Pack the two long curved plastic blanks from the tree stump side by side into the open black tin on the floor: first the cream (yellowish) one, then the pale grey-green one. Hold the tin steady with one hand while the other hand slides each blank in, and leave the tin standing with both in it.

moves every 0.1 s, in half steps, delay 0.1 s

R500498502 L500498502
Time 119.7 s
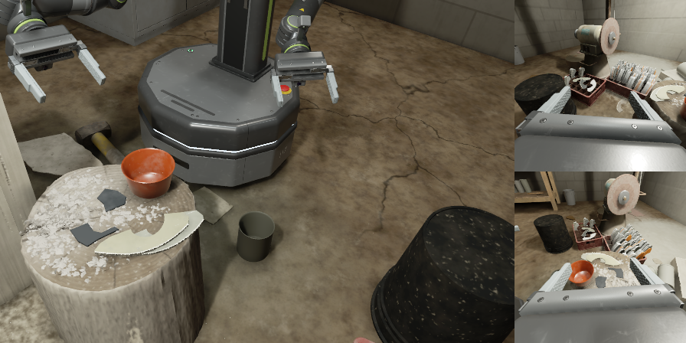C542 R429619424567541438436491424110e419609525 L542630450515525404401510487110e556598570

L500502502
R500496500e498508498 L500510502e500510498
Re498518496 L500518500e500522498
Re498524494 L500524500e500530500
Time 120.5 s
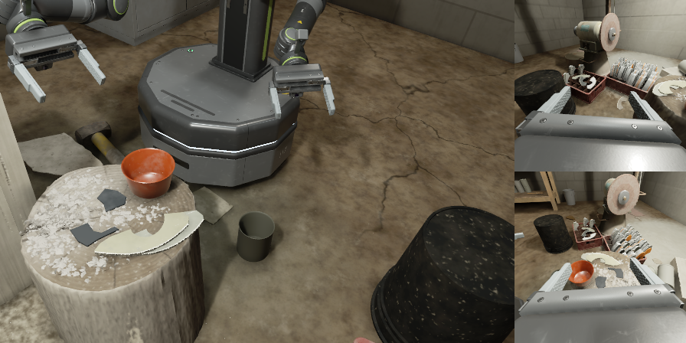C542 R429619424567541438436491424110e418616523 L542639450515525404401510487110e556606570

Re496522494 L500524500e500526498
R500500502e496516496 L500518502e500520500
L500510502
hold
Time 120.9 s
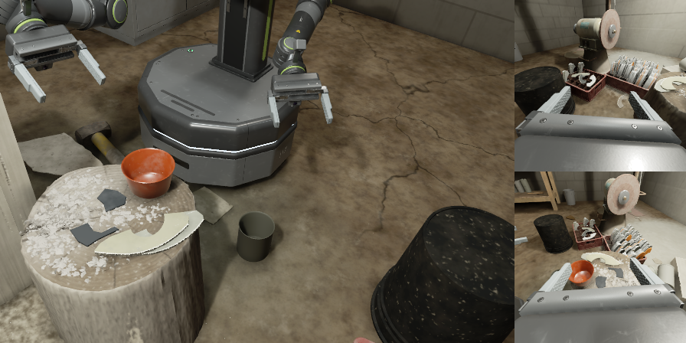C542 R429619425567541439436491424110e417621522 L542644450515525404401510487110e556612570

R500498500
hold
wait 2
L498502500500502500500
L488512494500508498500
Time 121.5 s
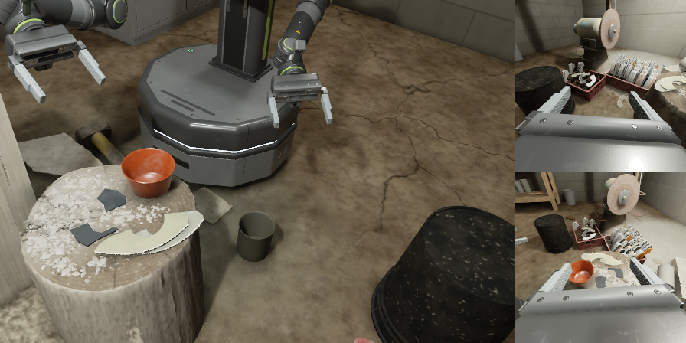C542 R429619424567541438436491424110e417621522 L542644450515525404401510487110e556612570

L472530485502516498500
L457550479504526496500
L443570474506536494500
L435588474510544492500
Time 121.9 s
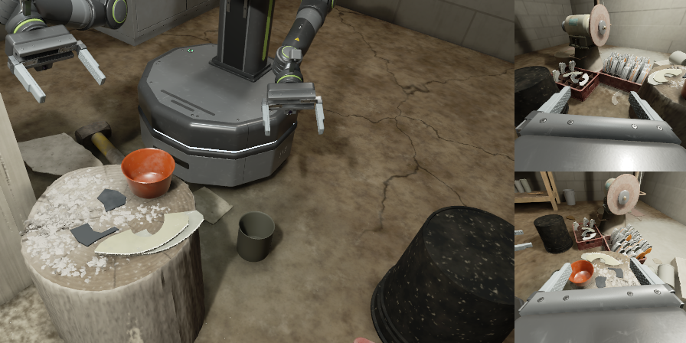C542 R429619424567541438436491424110e417621522 L536651447504527404401512499110e558615566

L431602478512550490500
L432612482516554490500
L442618490520554491500
L460618497522552489500
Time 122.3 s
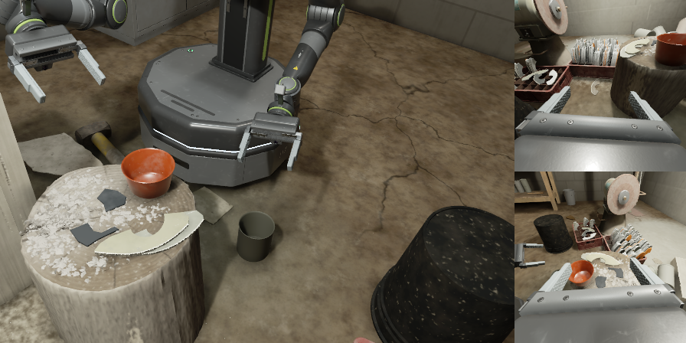C542 R429619424567541438436491424110e417621522 L519676441467538414411517541110e563624547

L476614501524548489500
L492602504524542489500
L504586506524534489500
L510566506520526491500
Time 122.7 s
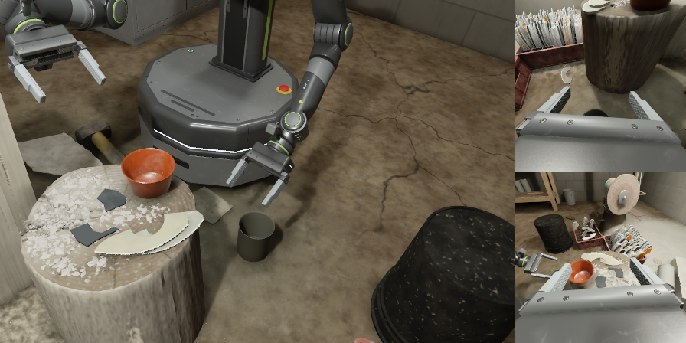C542 R429619424567541438436491424110e417621522 L515700441445555437432514572110e567628530

L512546504516520492500
R500498502 L510526502510512494500
L506512500504506496500
L502502500
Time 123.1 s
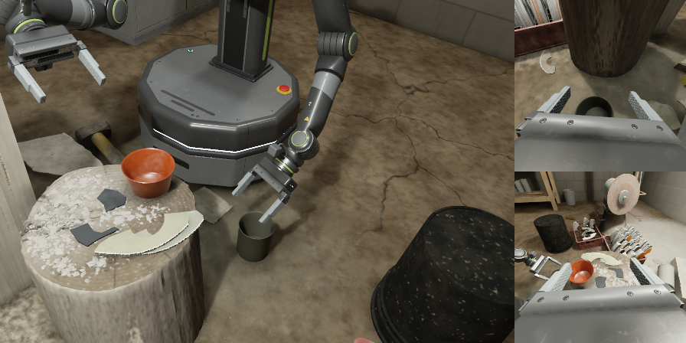C542 R429619424567541438436491424110e417621522 L517709442441564451442509581110e568629523

hold
hold
hold
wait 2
L500496502
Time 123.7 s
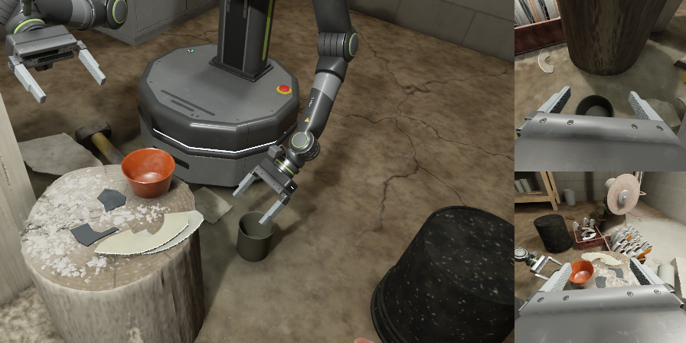C542 R429619424567541438436491424110e417621522 L517709442441564451443509581110e568629523

hold
hold
R500502504 L500500500
R496514516498500496500 L510510508504498500500
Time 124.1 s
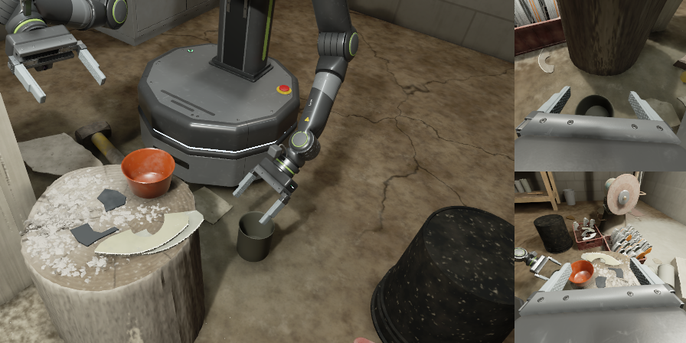C542 R429619424567541438436491424110e417621522 L517709442441564451443509581110e568629523

R489530530496500494500 L521520521510494498500
R481546539496500492500 L531528527512494496500
R477556545496500488500 L533530529512494496500
R473564547494502486500 L533528529512494496500
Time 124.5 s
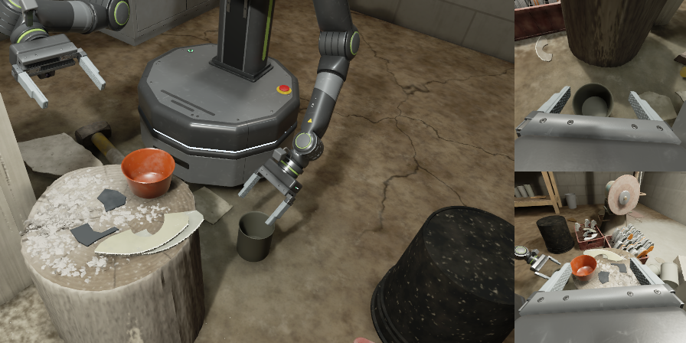C542 R426629432570535437435494424110e416626532 L523715447444569454439503579110e569628524

R469566547494502488500 L527524525510496498500
R467566543494500488500 L516514514506498498500
R465566539494500488500
R463564535494500488500
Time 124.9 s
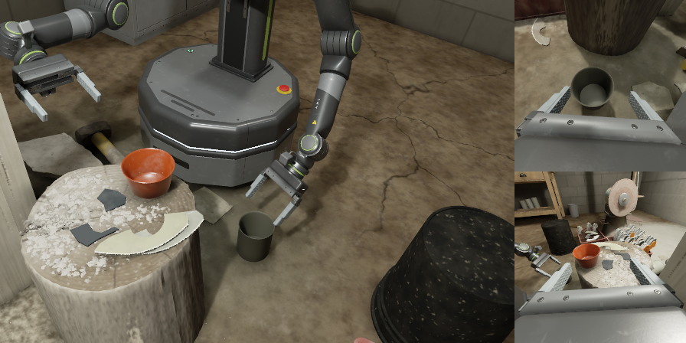C542 R418644442572525435434497425110e412630542 L527718450446572457438500578110e570628524

R463558533496500488500
R467550527496500490500
R475538521496500492500
R488520512
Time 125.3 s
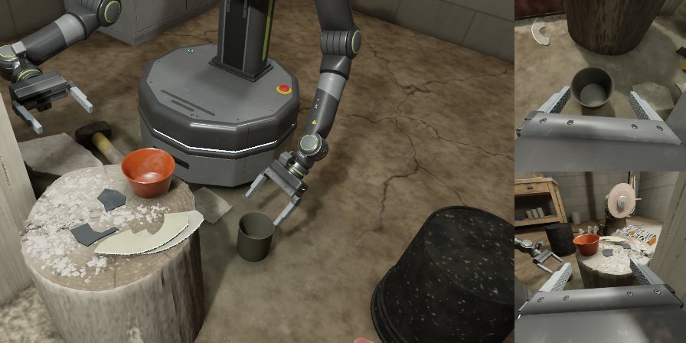C542 R411655448574517435434500425110e406629545 L527718450446572457438500578110e570628524

hold
hold
hold
hold
hold
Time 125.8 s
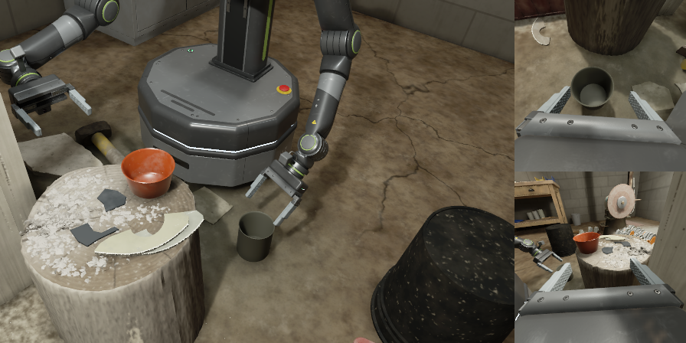C542 R411656448574517435434500425110e406629545 L527718450446572457438500578110e570628524

R502498502
hold
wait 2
L500508490
L501516480
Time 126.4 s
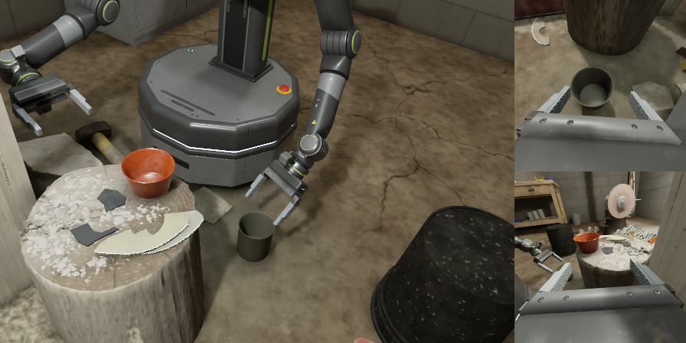C542 R411656448574517435434500425110e406629545 L527719450446572457438500578110e569628523

L497524474
L495534474500500502500
L489542476
L485546482
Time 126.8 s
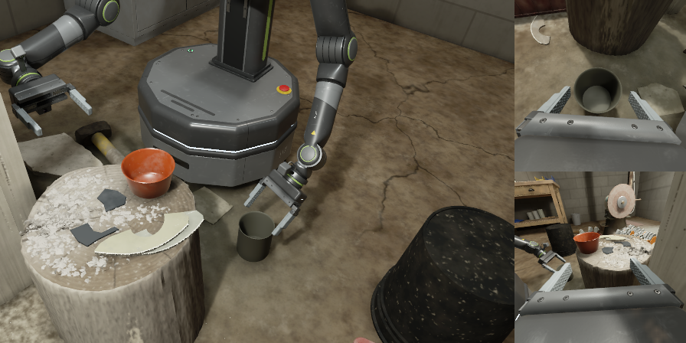C542 R411656448574517435434500425110e406629545 L526725445445572457438499578110e564631513

L484542486
L488538488
L490532492
L492522496
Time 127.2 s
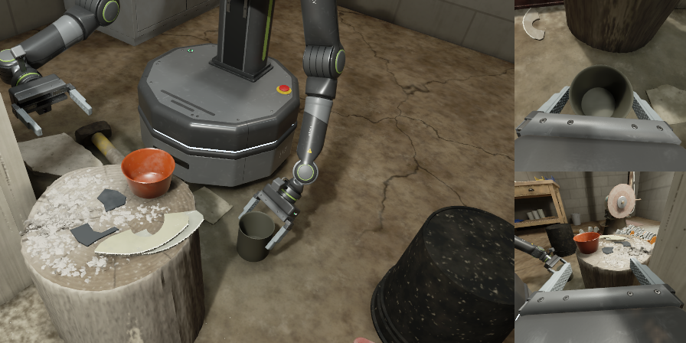C542 R411656448574517435434500425110e406629546 L523734442445571457438499578110e557633505

L496510498
hold
hold
L500500500500500500493
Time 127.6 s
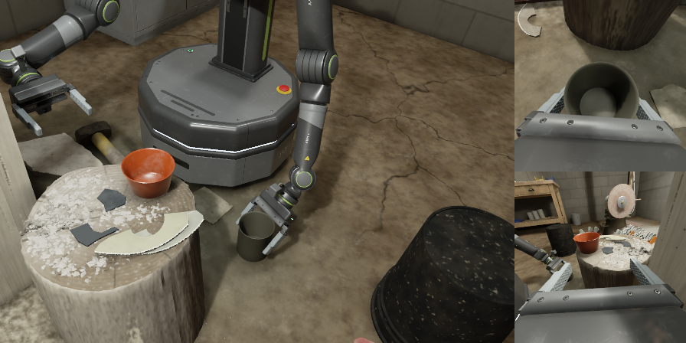C542 R411656448574517435434500425110e406629546 L522737441445572457438499578110e553634500

hold
hold
L500498500
L500498500498500500493
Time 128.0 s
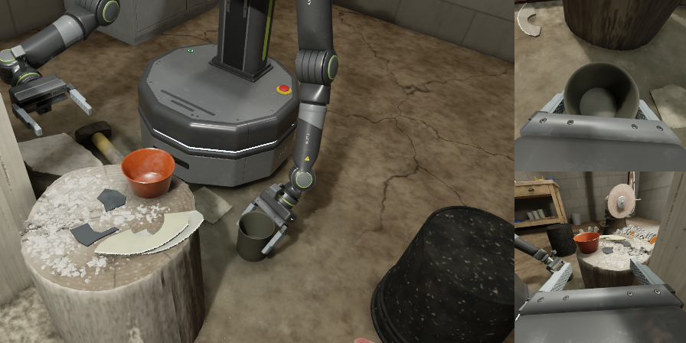C542 R411656448574517435434500425110e406629546 L522737441445572457438499578103e552634500

hold
L500498500500500500493
hold
R500498500
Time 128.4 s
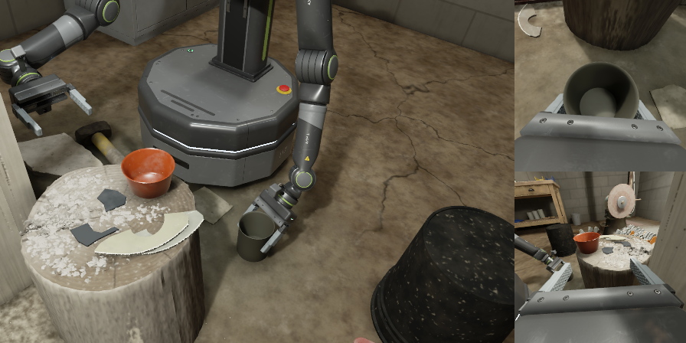C542 R411656448574517435434500425110e406629546 L522737441445571457438500578094e552634500

hold
L500498500500500500493
L500498500500500500504
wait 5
L500484500
L500468500
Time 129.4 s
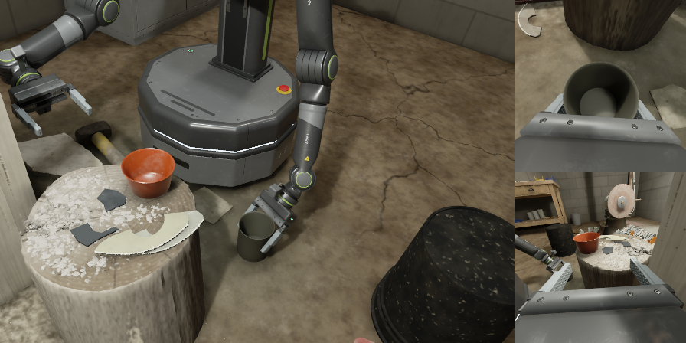C542 R411656448574517435434500425110e406629545 L522736441445572457438499578094e554634502

L502458502
L500456502
L500458500
L500464500
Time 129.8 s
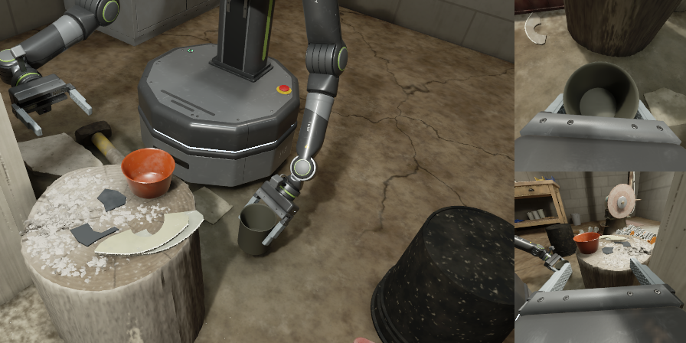C542 R411656448574517435434500425110e406629545 L522728441445572457438499578094e560633509

L500478500
hold
hold
hold
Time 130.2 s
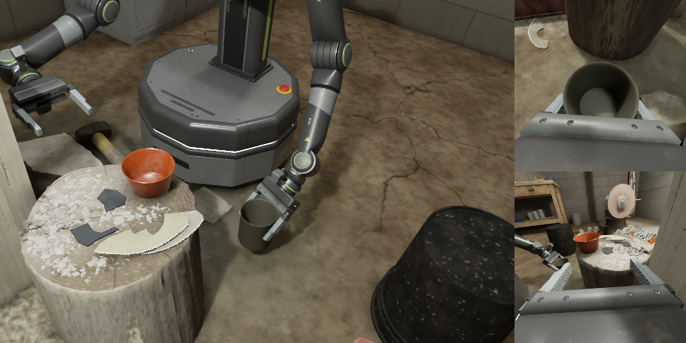C542 R411656448574517435434500425110e406629545 L522725441445572457438499578094e563631513

L488482506500504500500
L472462511500510500500
L459446517498514500500
L453436519498516500500
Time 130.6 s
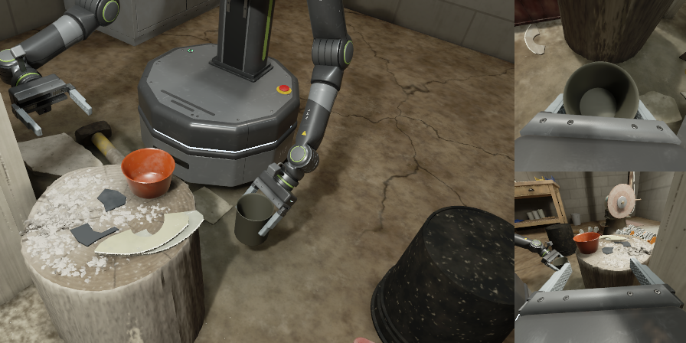C542 R411656448574517435434500425110e406629545 L518719442443572459442500581094e564631516

L451426519500516500500
L449420521500516500500
L449416521500516500500
L451414519500516502500
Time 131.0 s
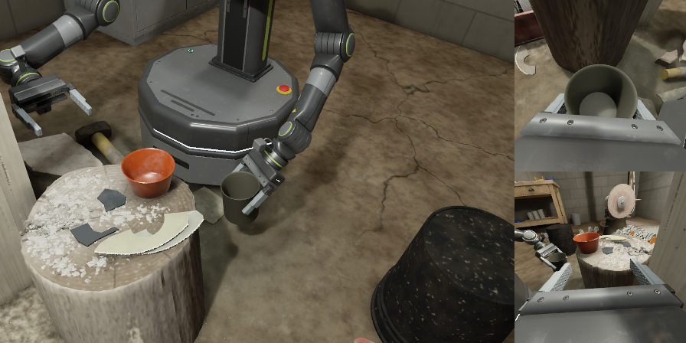C542 R411656448574517435434500425110e406629545 L506700447439572467453500588094e566629525

L451412519500516502500
L451414519500516502500
L454414517500516500500
L452414515500516500500
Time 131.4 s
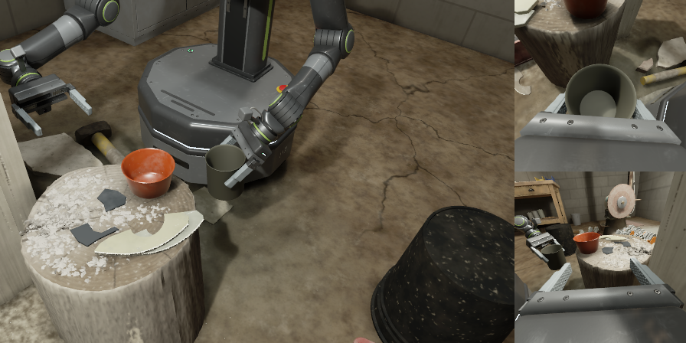C542 R411656448574517435434500425110e406629545 L495681451435572475464500593094e565629528

L450412513500516502500
L450414513500514502500
L450416511500514500500
L446416508500516500500
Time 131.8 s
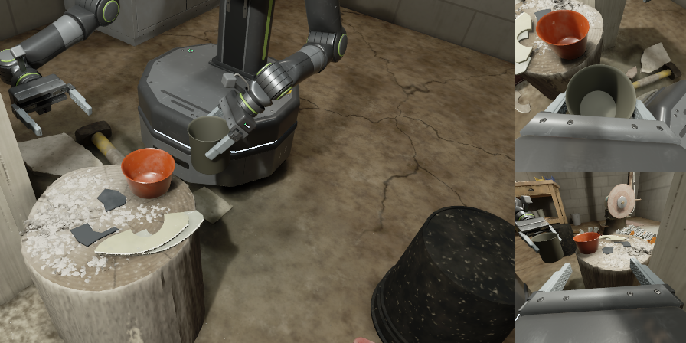C542 R411656448574517435434500425110e406629545 L484662454433572483475500597094e559632525

L444416506500516500500
L440420506500516502500
L436426502500518502500
L432430496500518500500
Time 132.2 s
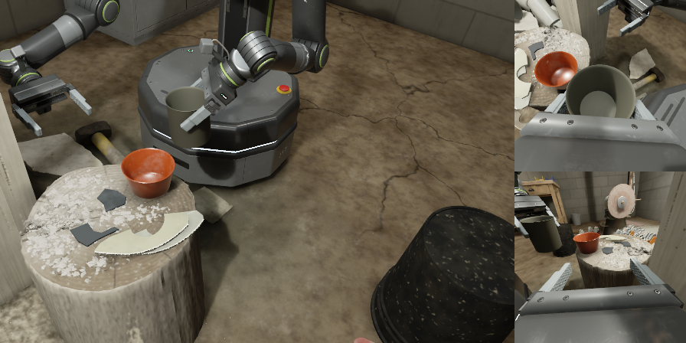C542 R411656448574517435434500425110e406629545 L470645455431571491488500599094e545636515

L428438490500518500500
L422450486500518500500
L419466480500518500500
L419482474498516500500
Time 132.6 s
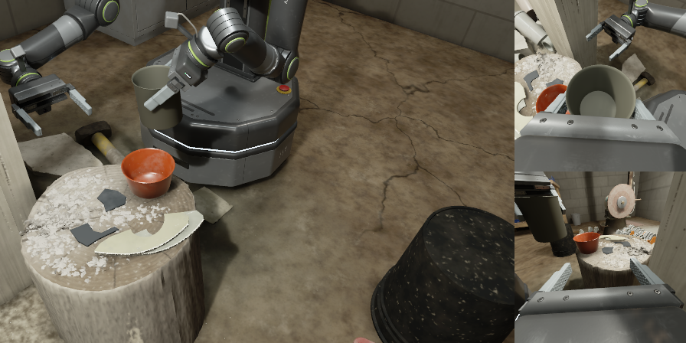C542 R411656448574517435434500425110e406629545 L453634452430572501502500600094e523636502

L421502466498514502500
L423518462500514502500
L427532458500512500500
L433544456500510500500
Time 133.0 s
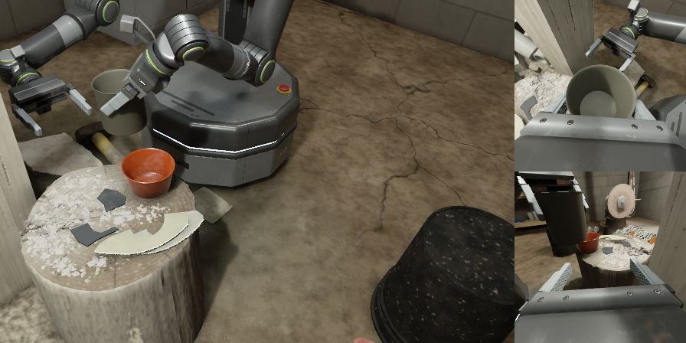C542 R411656448574517435434500425110e406629546 L438636445431572508512500599094e512634494

L441552458498510500500
L449554461498508500500
L461548465500504502500
L473540473500502502500
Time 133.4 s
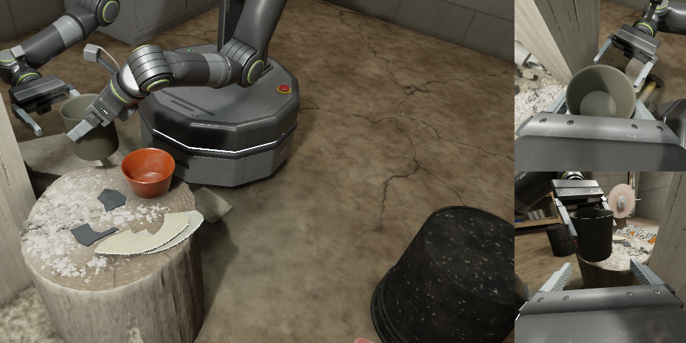C542 R411656448574517435434500425110e406629546 L424648436432572513519500598094e505629485

L488522484
L498506494498500500500
hold
hold
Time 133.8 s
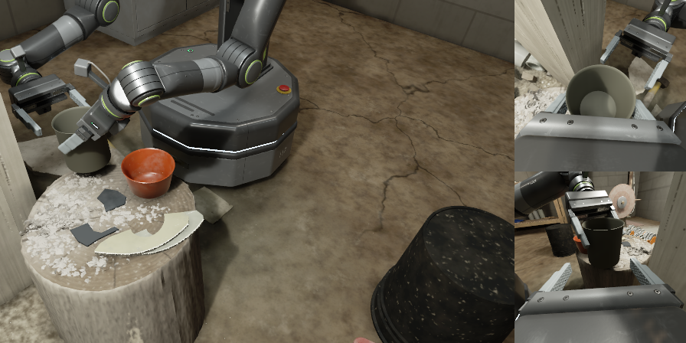C542 R411656448574517435434500425110e406629546 L422652433432572514520501598094e504628481

L502498502502500504500
L500496502502500508500
L500496500502500510500
L500496500502500510500
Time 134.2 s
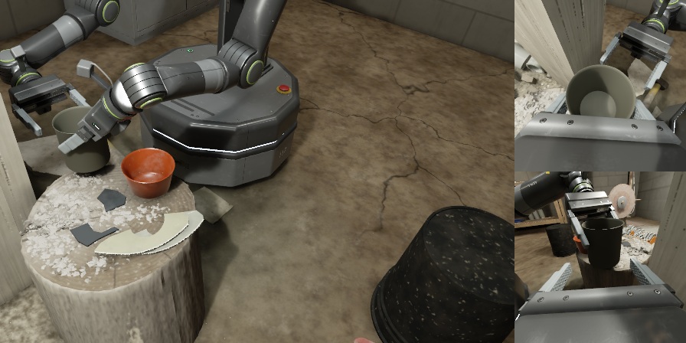C542 R411656448574517435434500425110e406629546 L422652433428568515520500598094e505628482

L502498500502500508500
L502498500502498508500
hold
L500498502500500502500
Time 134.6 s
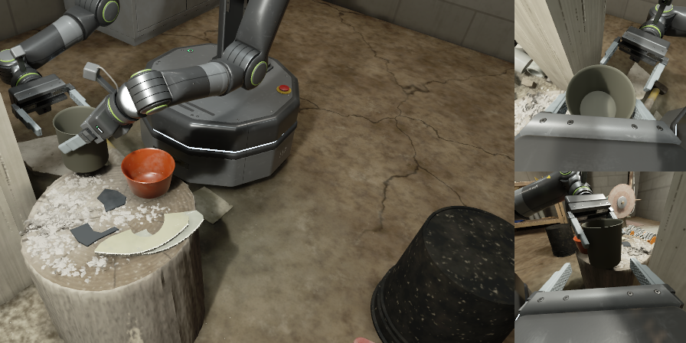C542 R411656448574517435434500425110e406629546 L422652433425564515519500598094e507629482

hold
hold
R510500486 L502498500
R523502469
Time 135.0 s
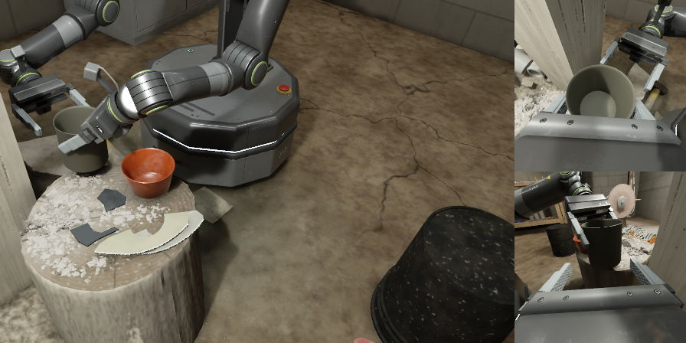C542 R412656447574517435434500425110e406629545 L422651433424564515520500598094e507629482

R533504459
R539508455
R543508453
R541508457
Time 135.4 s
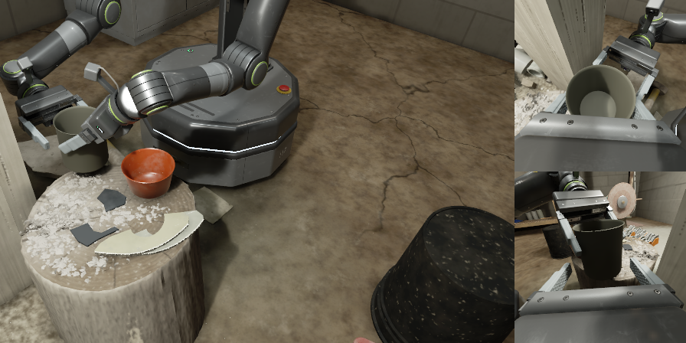C542 R420658437574517435434500425110e410627535 L422652433424564515519500598094e507629482

R539506465
R533506471
R525504481
R518502487
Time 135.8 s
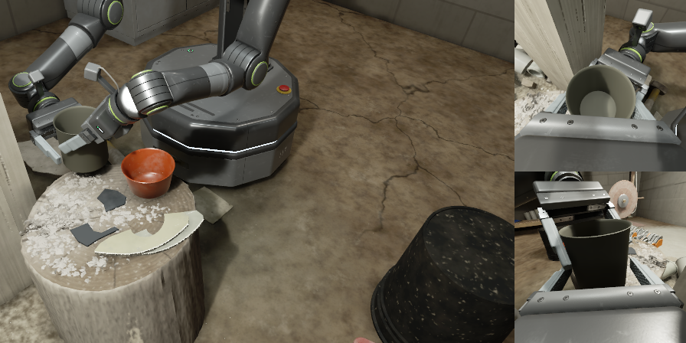C542 R427660430574517435434500425110e413624529 L422652433424564515520500598094e507629482

hold
R502498498
R500498502500500500493
hold
hold
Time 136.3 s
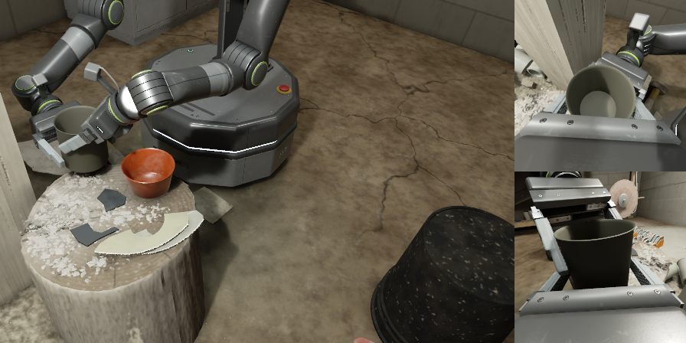C542 R428660429574517435434500425110e414624528 L422652433424564515520500598094e507629482

hold
hold
R500498500500500500493
hold
